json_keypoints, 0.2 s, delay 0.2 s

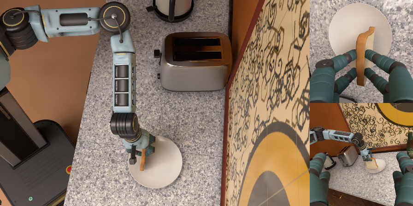R 372 -64 381, 29 95 -7, 89 -30 -35, 112, tips 19 -66 131, 19 66 131, -19 66 131, -19 -66 131. L 488 360 124, 16 17 -97, -65 -72 -24, 7, tips 19 12 131, 19 -11 131, -19 -12 132, -19 12 132. Camera 834 123 1408, -32 26 -91, 62 78 1
{"right": {"points": [336.9, -178.6, 389.2, 313.2, -44.5, 403.6, 430.3, -83.6, 357.6], "thumb": [18.6, -65.8, 131.2], "index": [18.6, 65.7, 131.2], "middle": [-18.6, 65.7, 131.2], "ring": [-18.6, -65.7, 131.2]}, "left": {"points": [468.4, 338.9, 240.6, 479.4, 350.1, 120.9, 496.9, 369.6, 127.4], "thumb": [18.6, 11.9, 131.2], "index": [18.6, -11.3, 131.5], "middle": [-18.6, -11.6, 131.7], "ring": [-18.6, 11.9, 131.6]}}

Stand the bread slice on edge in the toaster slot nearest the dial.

{"right": {"points": [336.7, -178.6, 389.1, 313.1, -44.6, 403.6, 430.1, -83.7, 357.6]}, "left": {"points": [471.9, 398.3, 300.6, 467.9, 389.8, 180.3, 480.5, 412.1, 181.0], "thumb": [18.6, 11.7, 130.6], "index": [18.6, -10.6, 131.3], "middle": [-18.6, -11.0, 131.5], "ring": [-18.6, 11.3, 131.7]}}
